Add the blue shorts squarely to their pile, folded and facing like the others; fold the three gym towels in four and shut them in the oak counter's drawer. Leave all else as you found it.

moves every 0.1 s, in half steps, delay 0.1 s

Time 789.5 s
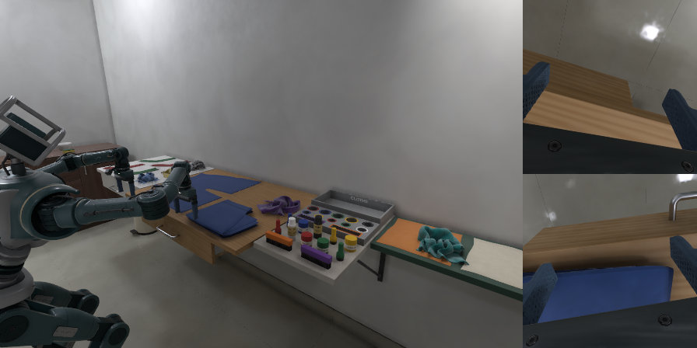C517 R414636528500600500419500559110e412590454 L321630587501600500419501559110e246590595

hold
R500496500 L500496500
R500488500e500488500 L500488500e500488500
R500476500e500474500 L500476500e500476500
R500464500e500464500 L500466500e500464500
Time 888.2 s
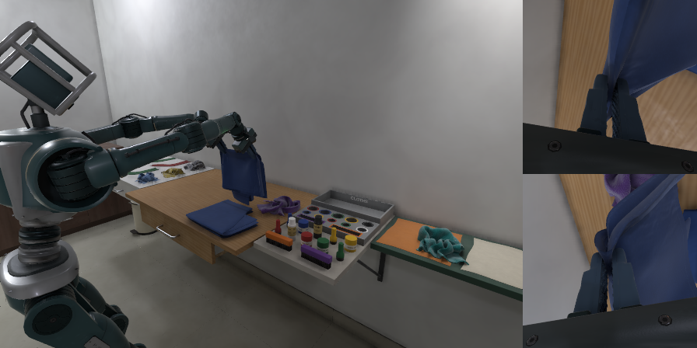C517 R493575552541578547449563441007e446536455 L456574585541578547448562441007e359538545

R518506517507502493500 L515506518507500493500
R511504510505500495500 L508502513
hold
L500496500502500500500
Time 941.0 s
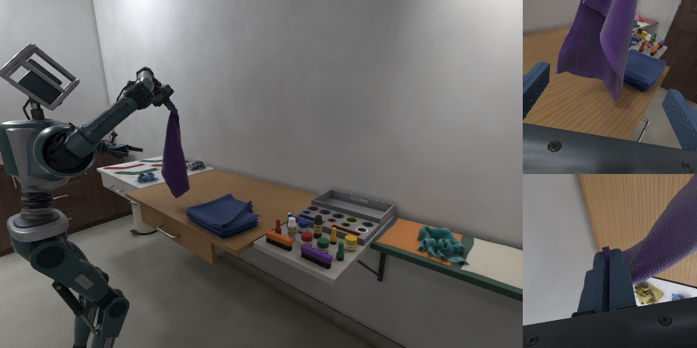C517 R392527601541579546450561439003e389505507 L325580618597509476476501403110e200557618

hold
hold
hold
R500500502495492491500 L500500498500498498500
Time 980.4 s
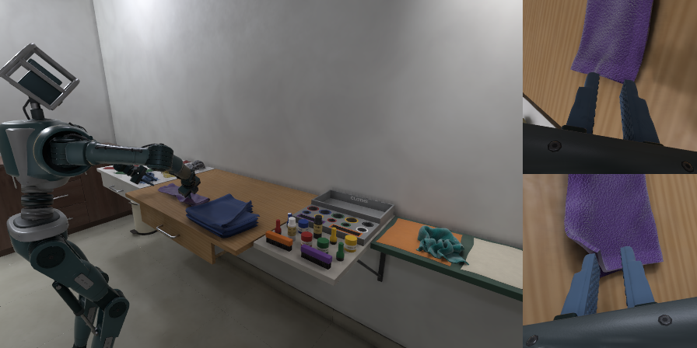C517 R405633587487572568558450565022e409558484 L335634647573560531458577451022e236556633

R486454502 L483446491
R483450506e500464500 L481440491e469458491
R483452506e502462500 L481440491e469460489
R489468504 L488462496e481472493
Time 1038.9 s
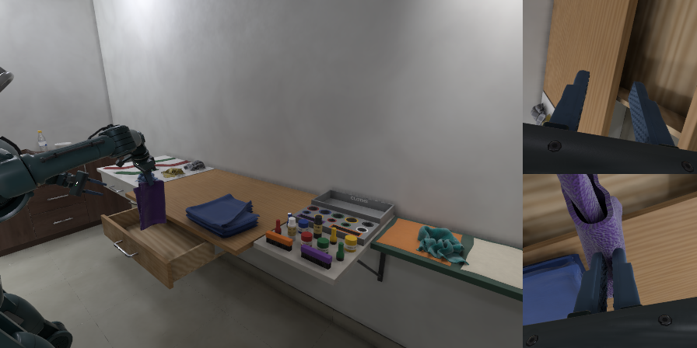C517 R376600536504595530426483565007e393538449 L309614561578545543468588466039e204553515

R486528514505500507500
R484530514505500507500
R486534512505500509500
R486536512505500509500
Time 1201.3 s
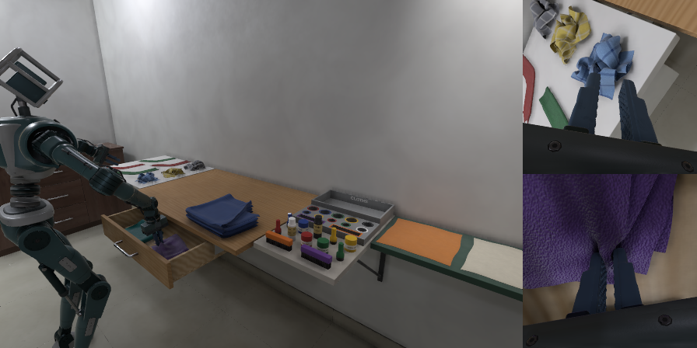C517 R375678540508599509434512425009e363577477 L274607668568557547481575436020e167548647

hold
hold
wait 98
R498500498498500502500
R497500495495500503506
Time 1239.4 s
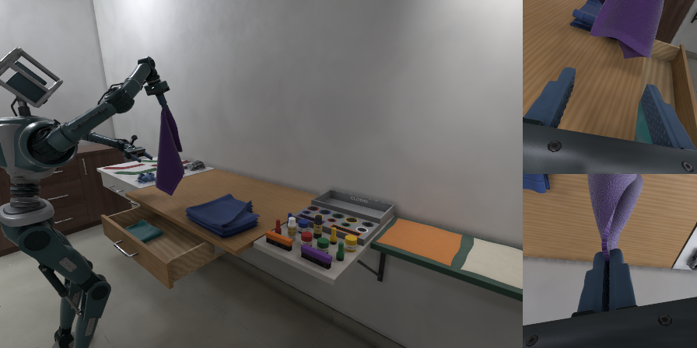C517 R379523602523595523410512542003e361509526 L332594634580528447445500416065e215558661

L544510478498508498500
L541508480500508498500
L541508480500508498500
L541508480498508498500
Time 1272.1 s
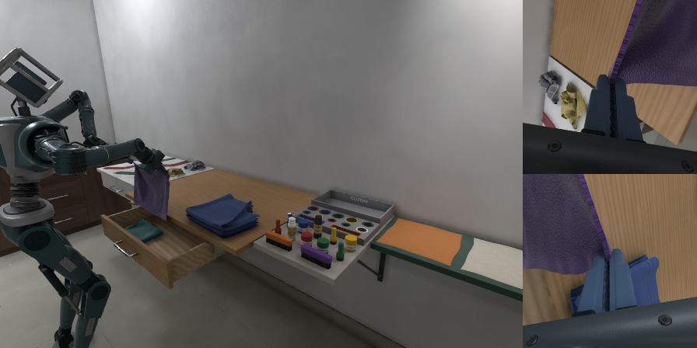C517 R385596562528572564549432555003e353552454 L319595621564560548460580455003e250510638

R533506537 L533508537
R530508533 L530510533502502498500
R528512532 L528514532
R528516532 L528516532
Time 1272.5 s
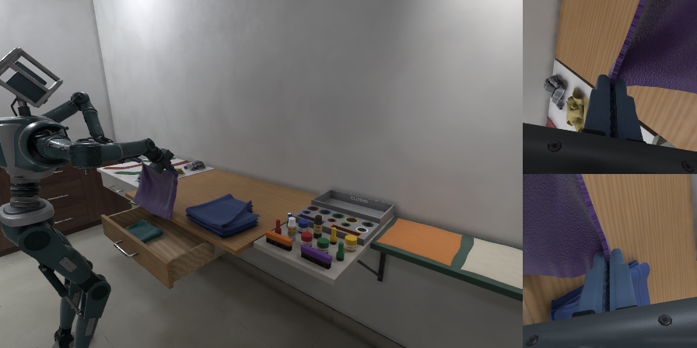C517 R392597571529571564548431554003e360550463 L326597629566558548461581456003e250513640

R528520532 L528518532502500500500
R528522530 L526522530
R528524530e518492539 L528524530502500498500
R528526532e520492539 L528526532e508534511
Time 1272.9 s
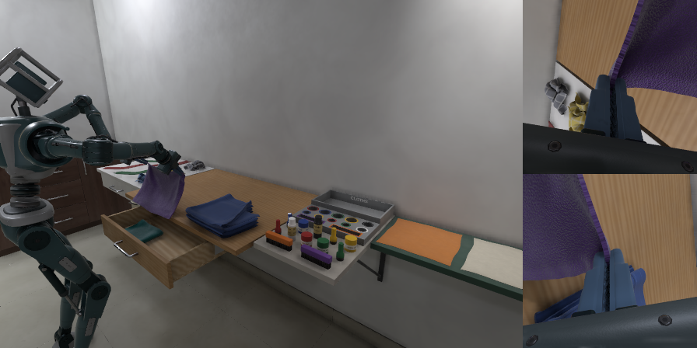C517 R398601578529571564548431554003e365549471 L332601636566557549461581457003e252517641

R529528535e518496541 L528530532500500500500e503548519
R530532533e518502543 L528534532e499552522
R530536533 L527536534e504546515
R528542530500500502500 L528540532498500500500
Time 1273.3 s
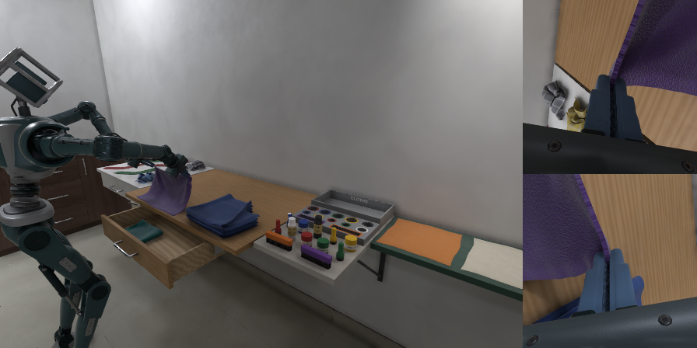C517 R405607585529571564548431554003e370548480 L339607643566557549461582457003e253526645

R528546532 L528546532
R526544530 L526544530500500502500
R517528519 L515528518
hold
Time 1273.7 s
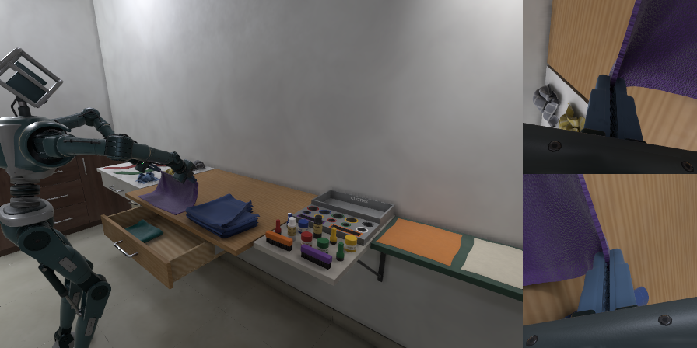C517 R410616591528571564549432555003e373551491 L344616649566558548461581456003e256535645

L500500498
hold
hold
hold
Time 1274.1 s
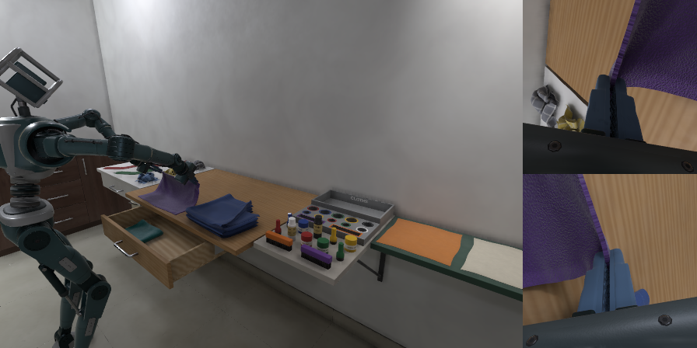C517 R412618592528571564549432555003e373551492 L346618651565558549461581456003e257536645

hold
R500500500
hold
R495504495 L495504495
R485512482 L485512482500502498500
R476520468498500500500 L476520468
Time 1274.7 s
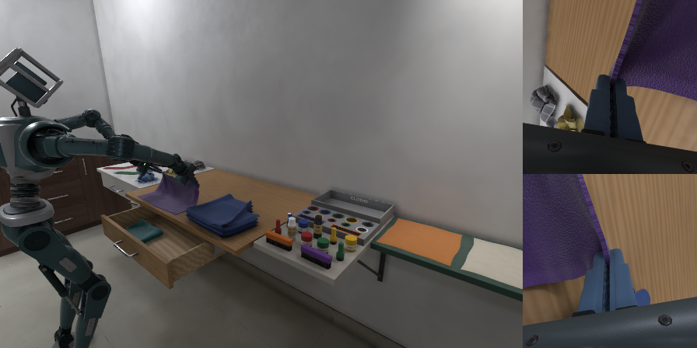C517 R411619592528571564549432555003e373551491 L345619650565558548461581456003e257536645

R473522466 L475524466e490530513
R475524466 L476524468e486536516
R476524470500502502500 L476524472e490528511
R476522472 L476522472498500500500
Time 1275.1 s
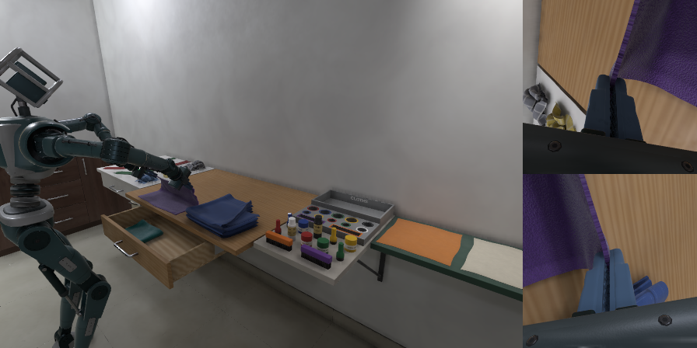C517 R405624584528572564548432555003e371552485 L339624643566558548461581456003e255542647

R476522472498500502500 L476524472
R477524474 L477524474500500502500
R477524476498500502500 L479524475500500502500
R479524475 L479524475
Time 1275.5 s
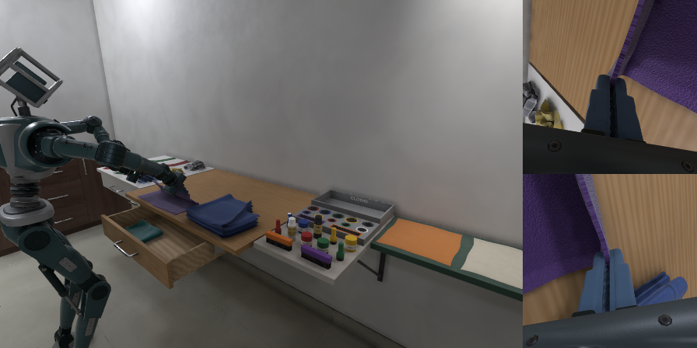C517 R400628579528573563549433556003e369554480 L334628637566558548461580455003e255546648

R479526477e496502489 L477526474500500502500e491536507
R479528477e494504487 L479528477e487546508
R479528479 L479530479
R481532477 L481530479498500500500
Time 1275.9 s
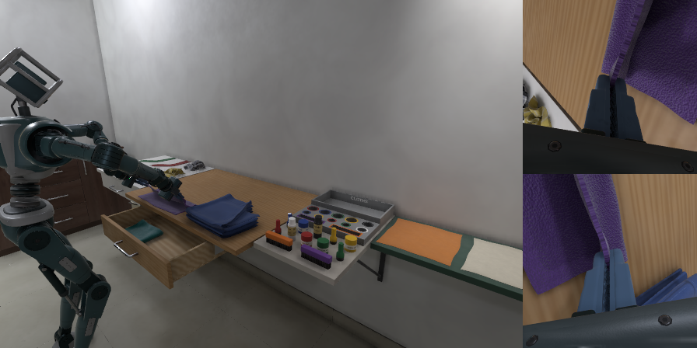C517 R396634574528573562549433556003e368555477 L330634632565559547460580455003e254553649

R481532479 L481530477
R481532479 L483530479
R481532479 L483534479500500502500e492542499
R485530482 L484528484e483544504
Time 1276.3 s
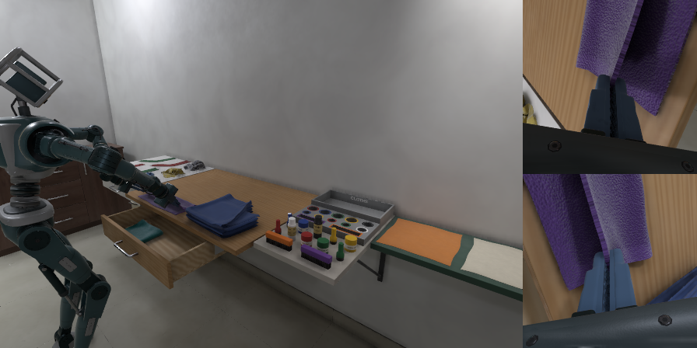C517 R392641569528573562549433556003e367558474 L326641628565560547460579454003e254559648

R491516491 L491516491
hold
R500500500500500502500
hold
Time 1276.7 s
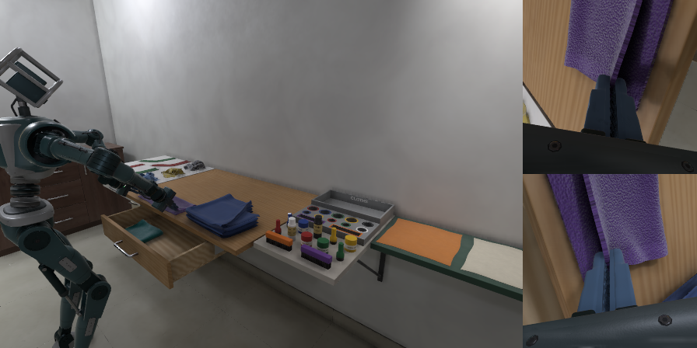C517 R390644567528573562549433556003e366559473 L324644626565560547460579454003e252565648

hold
R497502495 L493502495
R493504493 L489504490500502502500
R493504493 L491502493
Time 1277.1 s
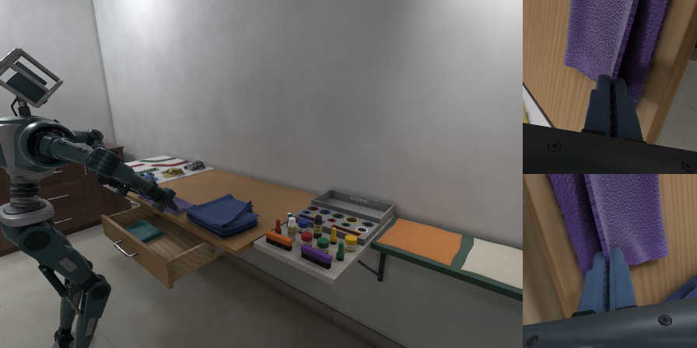C517 R390644567527573562549434556003e366559473 L323644625565560547460579454003e252565648

R498502498502500500500 L496500497
R500500500
hold
R500500500500500500510 L500500500500500500505
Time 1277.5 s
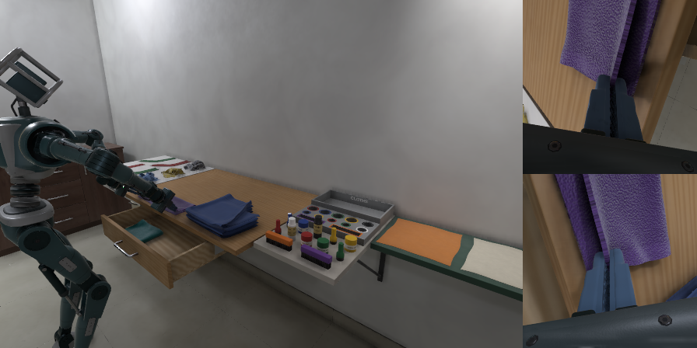C517 R389644566527573563549433556003e365559472 L323644624565561546459579454003e252565648

R500502500500500500506
R500502500500502500504 L502500500500500500508
hold
R498500500500500500508 L500502498500498500506
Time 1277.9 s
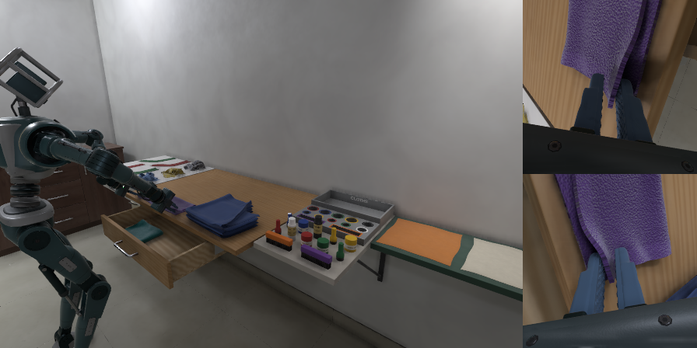C517 R389645566528573563550433555013e365560472 L323644625565561546459579454013e252565648

hold
R498498498 L498504498
R497492493 L493498493
R494482487 L488490488
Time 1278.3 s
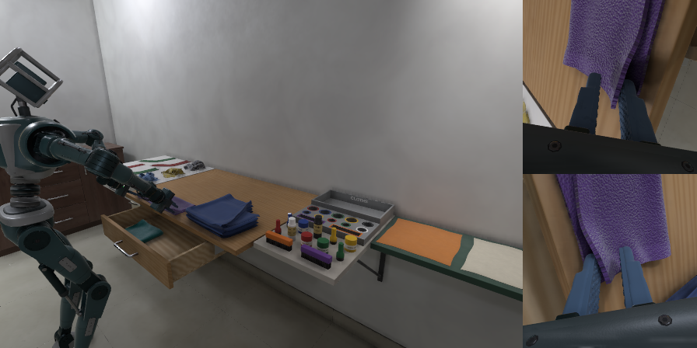C517 R389644566528573563549433555020e365560472 L323644625564560547460579454019e253565648

R491470478 L480478483
R490460474 L475468478
R491460476 L476464482
R492468483500502500500 L479466489
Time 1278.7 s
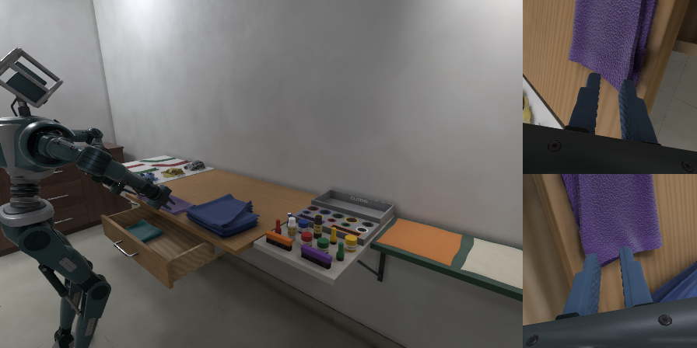C517 R387637561528573563549433555020e362556466 L318639620564561547459579454019e252563649

R495478491499510504500 L484470498498498498500
R498484498497520508503 L487474504496498497500
R498488502496526512500 L488478510496498497500
R493490505498528512500 L486478510496498497503
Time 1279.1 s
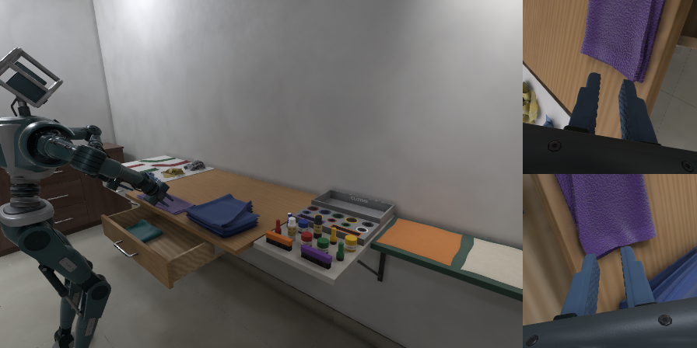C517 R386633559531574560555435552023e360554463 L315633620565561547460579452019e249559651

R491492509498528512500 L486476510499496496500
R486492510498528512500 L486476512499496496500
R486492512498528512500 L484478514496498497500
R484492516498526512504 L482478513496498497500
